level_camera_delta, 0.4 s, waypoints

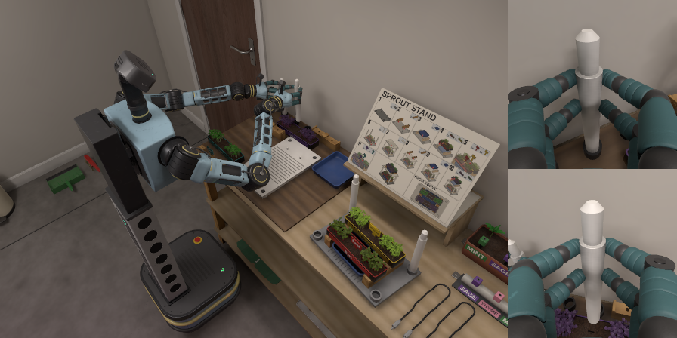R 88 984 1466, 63 19 75, 76 0 -65, 17, tips 19 -16 129, 19 17 131, -19 16 131, -19 -15 130. L 28 1082 1640, 95 20 22, 22 0 -97, 16, tips 19 13 130, 19 -19 131, -19 -18 131, -19 14 130. Base. Camera 1254, -7 70 71, 100 10 0

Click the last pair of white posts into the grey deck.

R501495485500500500485t500536476i500450449m500450449r500549454 L501486501500500500485t500463472i500554448m500553449r500452452 B500500500
